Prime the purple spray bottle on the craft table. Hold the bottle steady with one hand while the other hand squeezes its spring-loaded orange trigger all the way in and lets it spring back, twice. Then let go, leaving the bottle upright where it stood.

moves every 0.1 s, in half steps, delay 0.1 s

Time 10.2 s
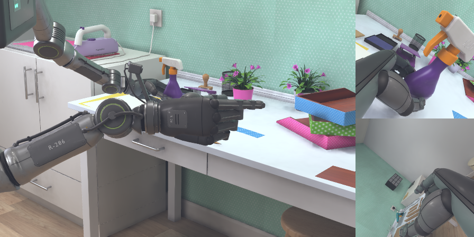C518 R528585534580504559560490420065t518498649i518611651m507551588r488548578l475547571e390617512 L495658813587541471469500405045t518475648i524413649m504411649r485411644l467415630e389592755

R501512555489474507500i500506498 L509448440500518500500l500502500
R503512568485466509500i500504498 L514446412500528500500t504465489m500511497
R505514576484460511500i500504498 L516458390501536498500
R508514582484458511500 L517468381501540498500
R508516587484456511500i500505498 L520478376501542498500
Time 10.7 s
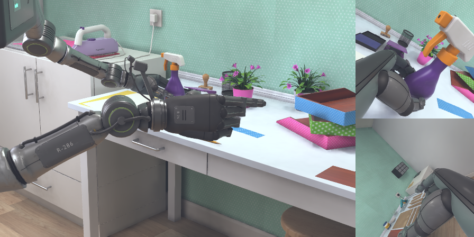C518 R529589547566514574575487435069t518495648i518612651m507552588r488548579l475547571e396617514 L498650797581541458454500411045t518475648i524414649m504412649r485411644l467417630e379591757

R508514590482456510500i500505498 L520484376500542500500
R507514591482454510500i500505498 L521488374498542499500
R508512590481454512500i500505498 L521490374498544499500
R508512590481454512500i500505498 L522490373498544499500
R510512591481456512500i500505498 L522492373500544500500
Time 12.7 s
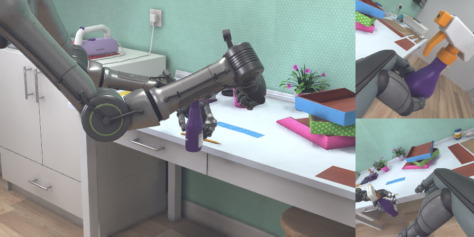C518 R532607630447559561582515556069t518495648i518611651m507552588r488548579l475547571e462594561 L515650686487540409401500515045t518475648i524413649m504412649r485412644l467417630e418608724

R494522590481462507500 L524498374500538500500
R492522582484466507500 L520496383500536500500
R491518572487470506500 L517496396501532498500
R489516559488476504500 L513496414501528498500t502465490
R492508535492484502500 L509494444
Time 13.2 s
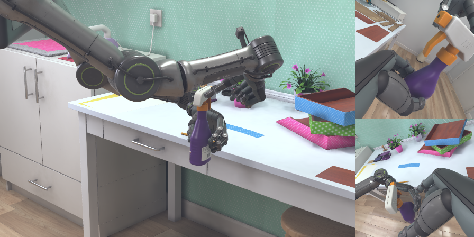C518 R531612648429560537562528573069t518495648i518611651m507552588r488548579l475547571e476574577 L518651661463540416408500540045t518475648i524413649m504412649r485412644l467417630e436606709

R493502515 L502494473
L498494492
hold
hold
hold
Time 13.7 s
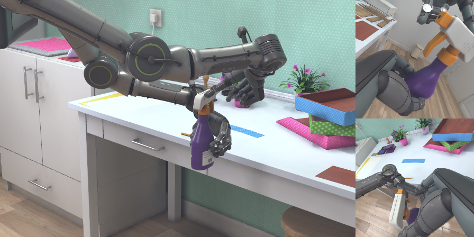C518 R530613651427561532559530575069t518495648i518611651m507552588r488548579l475547571e477571579 L519651657459540418411500545045t517476648i524414649m504412649r485411644l467417630e439606707

hold
R495496497
R491494495
hold
hold
hold
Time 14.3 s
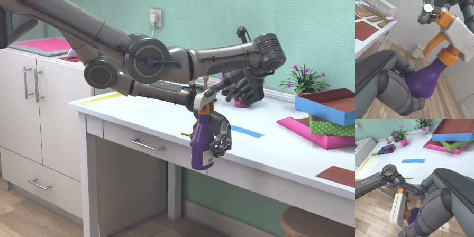C518 R530613650428561532559530575069t518495648i518611651m507552588r488548579l475547571e477572579 L519651657459540418411500545045t517476648i524414649m504412649r485411644l467417630e439606707

hold
R481510507500496500500
R466522514498494499500
R452532520498494499500
R451534519500494500500
R455528517
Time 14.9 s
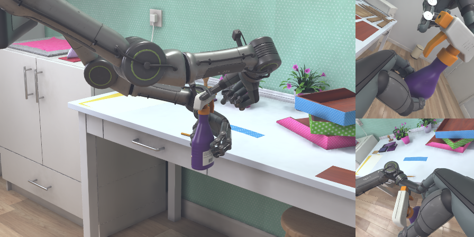C518 R524618654427561529556531577069t518495648i518611651m507552588r488548579l475547571e472576581 L519651657459540418411500545045t517476648i524414649m504412649r485411644l467417630e439606707

R465524511500498500500
R478512505
R487504502i500507498
Ri500508497
Ri499509496
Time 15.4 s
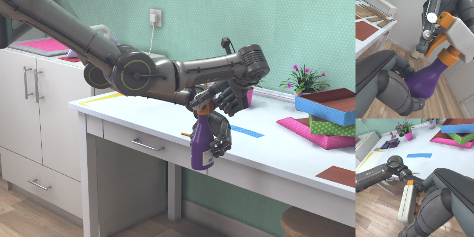C518 R520621655426561529556531577070t518495648i518612651m507552588r488548579l475547571e469580583 L519651657459540418411500545045t517476648i524414649m504412649r485411644l467417630e439606707

Ri499507497
Rt500501500i500505498
R496498495499500502500t500505500i500500499
R494498494496500502500t500508500i500497499
R494498494495500504500t500510500i500497499 Lt504465489i500520495m501512496
R494498494493500503500t500510500i500508498
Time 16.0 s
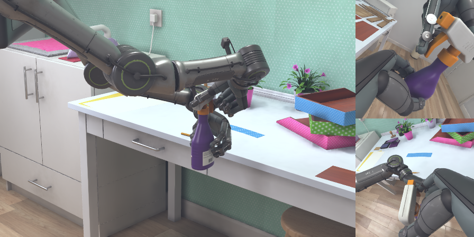C518 R519622655426561528555532577063t518501648i518612651m507552588r488548579l475547571e469579583 L519651657459540418411500545045t517476648i524414649m504412649r485411644l467417630e439606707

R494498494493500503500t500511500
R493498493493500503500t499510500
R493498493495500504500t499510500
R494498494495500504500t500501500i500494502
Rt501512499i501480504m500500497r500500497l500500498
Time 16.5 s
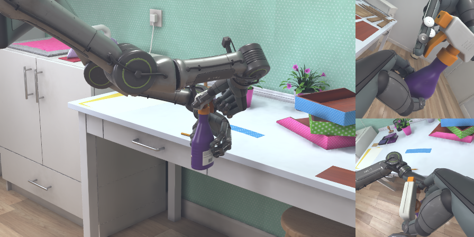C518 R519622654424560525554537575054t518515648i518621649m507552588r488548579l475547571e470578583 L519651657459540418411500545045t517476648i524414649m504412649r485412644l467417630e439606707

Rt502526496i501466504m500500496r500500496l501500497
Rt502534493i501463502m500500496
Rt502534493i502469501m500500496r500500497l501501497
R496496500t501536492i503473498m500500496r500500497l501501497
Rt500527495i502480499m500500498
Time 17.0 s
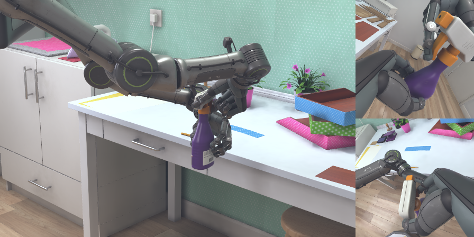C518 R519622654423559524554540574042t520518648i517605652m507552583r488548574l475547567e470578583 L519651657459540418411501545045t517476648i525414649m505412649r485412644l467417630e439606707

R497494501505500496500t499509499i501493501m500500501r500500501l500499501
R499494502508500495500t499498500i500500501m500500503r500500502
R501494503510500492500t499498500i500499501
R499494502509500494500t500501500i500495501l500500501
R499494502509500494500t501503500i500494501
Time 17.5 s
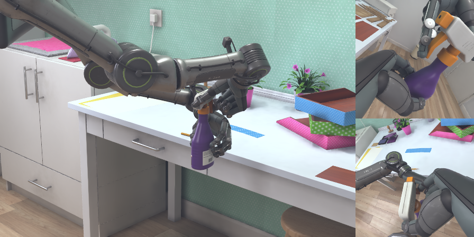C518 R519622654425561526555535576053t519511648i516613651m507552584r489548574l475547567e469579583 L519651656459540418411501545045t517476648i525414649m505412649r485412644l467417630e439606707

R498494503509500494500t501502500i500495501
Rt500499500i501501500m500500501r500500501l501500501
Rt500494500i502507499m500500503r500500502l500500502
Rt499490500i503510498m500500503r500500503l500500502
R497496498t499488500i502511497m500500503l500500502
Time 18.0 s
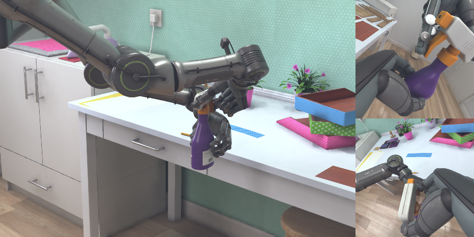C518 R519622655427562529556531577060t519506648i517616650m507552586r489548576l475547569e468580583 L519651657459540418411501545045t517476648i525414649m505412649r485412644l467417630e439606707

Rt499493500i500506498r500500502
Rt500502500i500497501
R496498495499500502500t500509500i500491501
R494498494496500502500t500511500i500489501
R494498494495500504500t500510500i500489500
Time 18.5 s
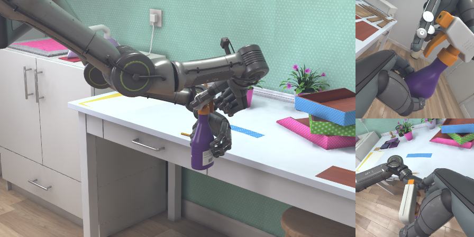C518 R519622655426561528556532577060t518505648i518614649m507552588r489548578l475547571e469580583 L519651657459540418411500545045t517476648i525414649m505412649r485412644l467417630e439606707

R494498494495500504500t500510500i500490500
R494498494495500504500t500500499i500499500
R493500493492500505500t501513499i500487501m500500498r500501498l500500499 Lt505465489
R493500493492498505500t502527497i501472500m500500496r500500496l501500497
R493500493492498505500t503537495i502460498
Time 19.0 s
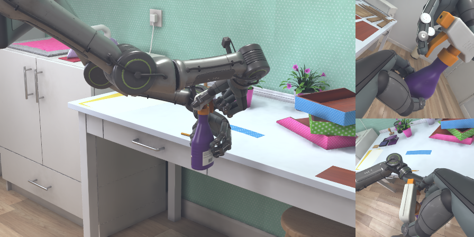C518 R519622654424560526555536576052t518511648i518609649m507552587r489548577l474547570e470578583 L519651656459540418411500545045t518476648i525414649m505412649r485412644l467417630e439606707

Rm500500496r500500496l501501497
Rt501537492i503465494m500500496r500500497l501501497
Rm500500496r500500497l501501497
Rm500500496r499500497l500500497
Rm500500496r499501497l500500497
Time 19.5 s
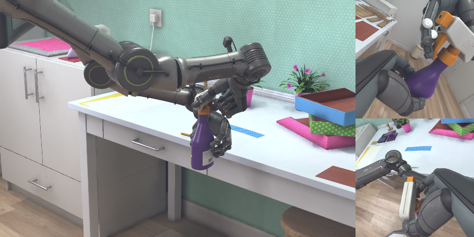C518 R519622654423559524553539575044t519516648i518603650m507552580r489548572l475548565e470577584 L519651657459540418411501545045t518476648i525414649m505412649r485412644l467417630e439606707

Rt501528495i502473497m500500498r500500498
R496496500504500498500t500509499i500491500m500500501r500500501l501500501
R497496501505500496500t500499500i500500501m500500503
R499496502508502495500i501500500r500500502
R498496499506502494500t500501500i500498500m500500501
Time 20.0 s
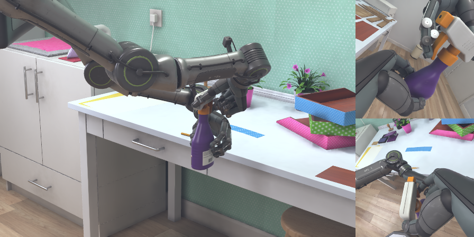C518 R519622655424560525554537576052t518511648i518610649m507552580r489548571l475548564e470578583 L519651656459540418411501545045t518476648i525414649m505412649r485412644l467417630e439606706

R498496499505500496500t501503500i500496500
R498496499505500496500t501502500i499497501
R499496502507500497500t501497500i499500501m500500502r500500502l500500502
R500494500507500497500t501490500i500503501m500500505l500500503
R510484495t500485500i500508500m500500506r500500502l500500503
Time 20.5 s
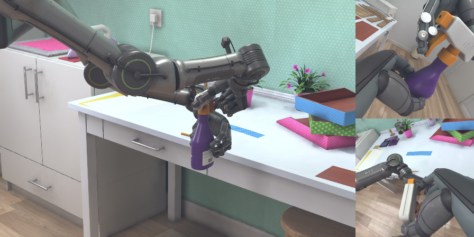C518 R519622655426561528555532577057t518507648i518612650m507552581r489548573l475547566e469579583 L519651657459540418411501545045t518476648i525414649m505412649r485412644l467417630e439606707

R525472487t500486499i500510498m500500505r500500502 L496494502
R546456479t499494500i500505499m500500503r500500502l500500502 L494494522500494500500
R558446475r499500502l500500502 L487494548500486500500
R562442472i500501500r499500503 L482494583500474500500
R552446476i500499500l500499501 L473494608500466500500t502465489r500503500
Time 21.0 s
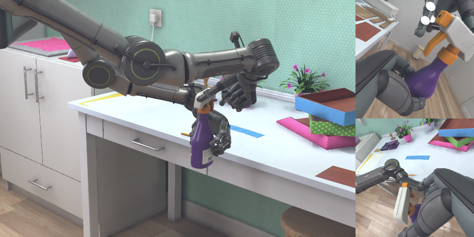C518 R528615652426561528555531578075t518493648i518620649m507552588r488548576l474547569e479568580 L519651661463540416409500541045t519476648i525414649m505412649r485412644l467417630e433607711

R532462482i500498500r500500502l500499501 L472490626500460500500
Ri500498500 L469490631500458500500
L469490634500458500500
L470492632499456502500
L470492632497456501500
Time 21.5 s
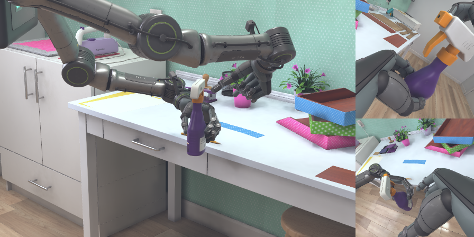C518 R534609650426561528555531577073t518493648i518617649m507552588r488547578l474546570e484560580 L514650689489541410401500512045t518476648i525414649m505412649r485412645l467417630e412608729

L470492632497456501500
L470492632500458500500
L470492632500458500500
L470492632500458500500
L470492632500456500500
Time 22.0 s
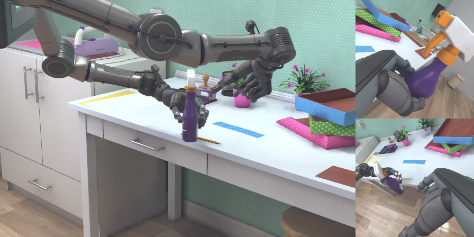C518 R534609650426561528555531577073t518493648i518617649m507552588r488547578l474546570e484560580 L510649718518541410402500480045t518476648i525414649m505412649r485412645l467417630e395603742

L471494630500456500500
L471494628500456500500
L472494629500456500500
L471494630500456500500
L471496630501456498500
